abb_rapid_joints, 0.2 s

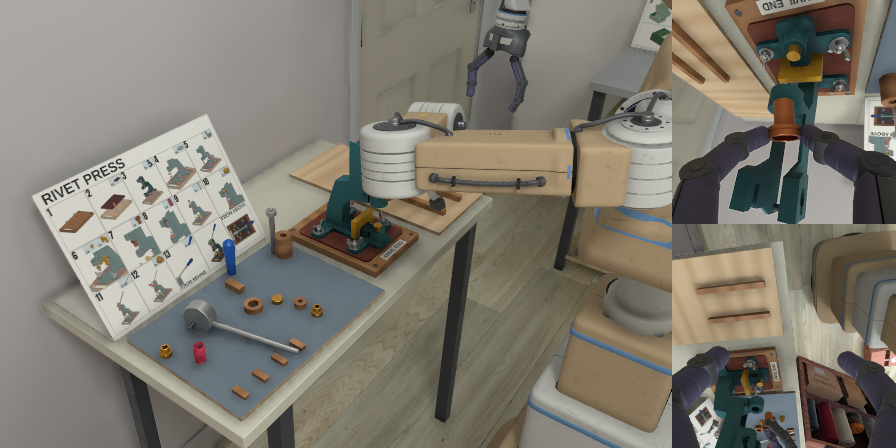R joints 121 30 -112 98 -70 27 -11, 420 -204 286, 3 17 -98, -99 17 0, 89, tips 0 -53 146, 0 53 146. L joints 84 27 -100 110 -45 -46 53, 491 77 181, 65 -33 -69, 29 94 -18, 21, tips 0 20 145, 0 -18 146. Torso joints 560. Base. Camera -95 1049 853, 49 -67 -56, -81 -59 0
T_ROB_R: MoveAbsJ [121.0,30.1,-111.9,97.6,-69.9,27.1,-11.0], vmax, fine, tool0;
T_ROB_R: g_MoveTo 89.5;
T_ROB_R: Set_thumb [0.0,-53.4,145.8];
T_ROB_R: Set_index [0.0,52.6,146.5];
T_ROB_L: MoveAbsJ [84.2,26.8,-99.7,110.2,-45.0,-45.6,52.9], vmax, fine, tool0;
T_ROB_L: g_MoveTo 21.1;
T_ROB_L: Set_thumb [0.0,19.7,145.2];
T_ROB_L: Set_index [0.0,-18.0,145.5];
Set_torso [560.3];
Set_base [0.0,0.0,0.0];

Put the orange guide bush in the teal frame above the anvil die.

T_ROB_R: g_MoveTo 89.8;
T_ROB_R: Set_index [0.0,53.0,146.4];
T_ROB_L: MoveAbsJ [83.8,24.0,-99.0,105.0,-43.8,-44.0,51.5], vmax, fine, tool0;
T_ROB_L: g_MoveTo 6.6;
T_ROB_L: Set_thumb [0.0,3.1,138.4];
T_ROB_L: Set_index [0.0,6.2,135.0];
